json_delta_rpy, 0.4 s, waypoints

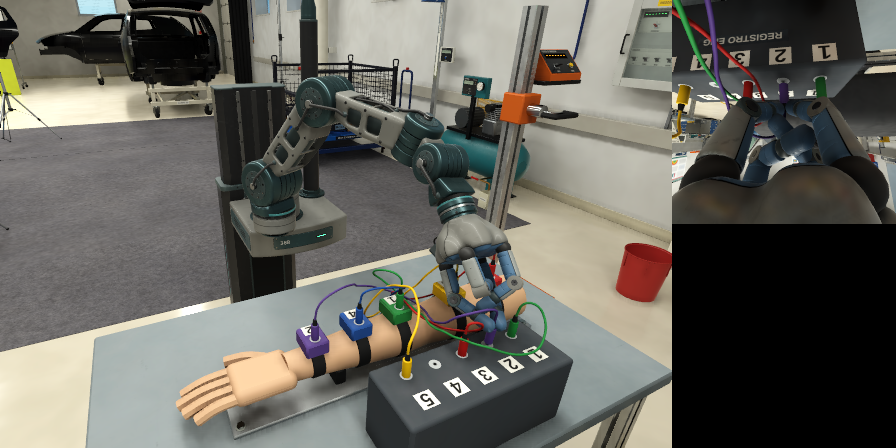R 810 93 172, 71 -8 -70, 57 64 51, 0, tips 0 -12 158, 16 0 160, 0 -12 130, 24 0 98. Base. Camera 1150 -339 552, -81 40 -42, 44 90 1

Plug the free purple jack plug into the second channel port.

{"arm": {"position": {"x": -0.7, "y": 0.2, "z": -22.4}, "rotation": {"roll": -0.4, "pitch": 0.5, "yaw": 0.0}, "thumb": {"thumb_x": 0.0, "thumb_y": 13.8, "thumb_z": -5.0}, "index": {"index_x": -8.4, "index_y": 0.0, "index_z": -3.4}, "middle": {"middle_x": 0.0, "middle_y": -5.5, "middle_z": -3.4}, "ring": {"ring_x": -0.1, "ring_y": 0.0, "ring_z": 1.2}}}
